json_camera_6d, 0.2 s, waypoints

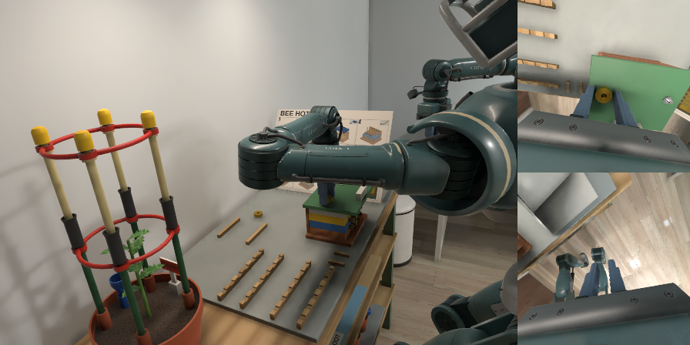R 535 -101 1101, 10 93 36, 79 -30 54, 18. L 180 62 936, 11 92 37, 56 -36 74, 35. Base. Camera 566, -11 -92 -37
{"right": {"position": [0.535, -0.101, 1.101], "rotation": [-0.606, -0.233, 0.761, 0.789, -0.296, 0.538], "gripper": 0.018}, "left": {"position": [0.180, 0.062, 0.936], "rotation": [-0.820, -0.124, 0.559, 0.562, -0.364, 0.743], "gripper": 0.035}, "base": [0.000, 0.000, 0.000]}

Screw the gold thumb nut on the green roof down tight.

{"right": {"position": [0.534, -0.102, 1.101], "rotation": [-0.611, -0.241, 0.754, 0.786, -0.299, 0.541], "gripper": 0.018}, "left": {"position": [0.180, 0.062, 0.936], "rotation": [-0.897, 0.253, -0.361, -0.427, -0.290, 0.857], "gripper": 0.035}, "base": [0.000, 0.000, 0.000]}
